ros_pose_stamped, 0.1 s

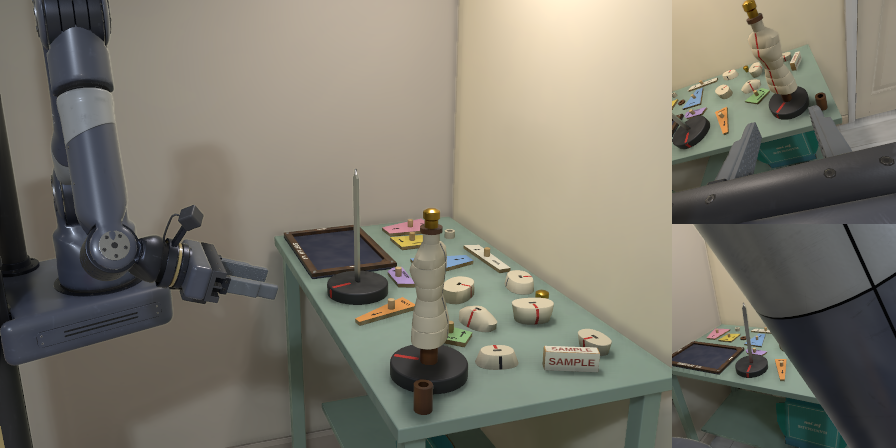R 191 -396 223, 91 -24 -35, -27 -96 -4, 54. Base. Camera -267 -1285 638, 52 79 -31, 83 -56 -2
pose: {position: {x: 0.1907, y: -0.3963, z: 0.2232}, orientation: {x: 0.812, y: -0.123, z: 0.567, w: 0.062}}
gripper: {position: 0.0535}
base: {forward: 0.0000, left: 0.0000, turn_left: 0.000}

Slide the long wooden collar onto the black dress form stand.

pose: {position: {x: 0.2310, y: -0.4245, z: 0.1990}, orientation: {x: 0.838, y: -0.140, z: 0.522, w: 0.077}}
gripper: {position: 0.0495}
